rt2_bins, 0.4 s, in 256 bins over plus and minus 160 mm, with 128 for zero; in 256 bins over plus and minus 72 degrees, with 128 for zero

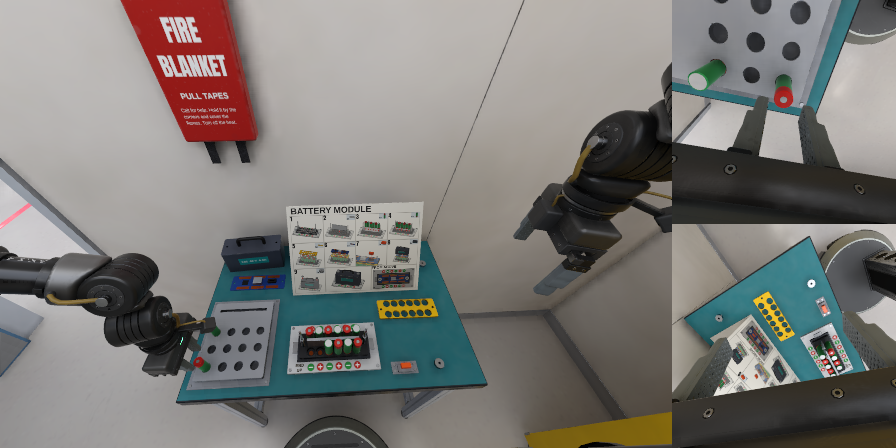R 373 -354 375, 0 0 -100, -96 28 0, 110. L 319 335 89, 0 0 -100, -100 -1 0, 32. Base. Head -2 45. Camera 131 -2 711, 71 -2 -70, -3 -100 0

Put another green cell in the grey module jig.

0 128 128 128 128 128 128 0 128 128 108 128 128 128 182 128 128 128 128 128
